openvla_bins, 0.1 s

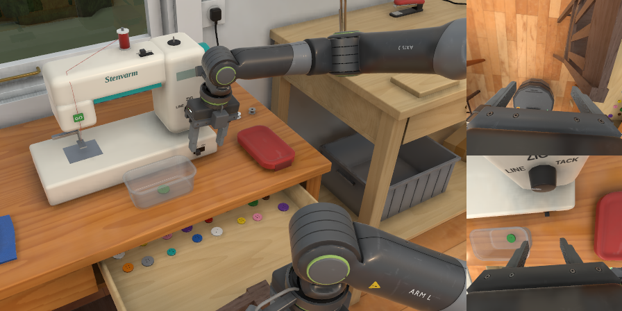R -63 -30 1123, -18 74 65, 86 -21 47, 62. L 93 257 620, 0 80 60, -50 -52 69, 110. Camera 1511, 0 -80 -60

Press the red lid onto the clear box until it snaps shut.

143 125 138 132 129 127 235 128 128 128 128 128 128 255
